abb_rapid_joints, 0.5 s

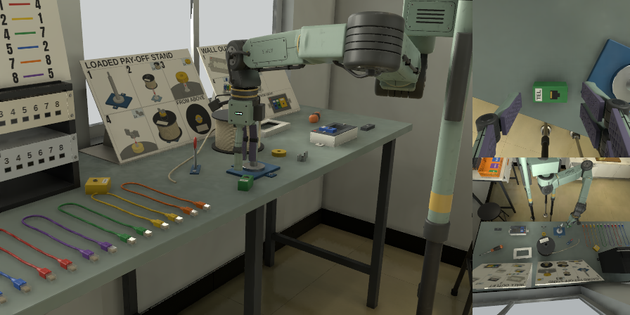R joints -94 106 90 131 78 80 -42, 548 167 71, 0 0 -100, 11 -99 0, 68. Torso joints 617. Base. Camera 94 1282 464, 37 -88 -31, -92 -39 1
MoveAbsJ [-93.6,106.0,90.1,130.6,77.7,79.5,-41.9], vmax, fine, tool0;
g_MoveTo 68.0;
Set_torso [617.4];
Set_base [0.0,0.0,0.0];

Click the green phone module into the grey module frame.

MoveAbsJ [-93.0,104.2,94.3,131.1,81.9,77.4,-42.1], vmax, fine, tool0;
Set_base [-0.2,0.2,0.0];
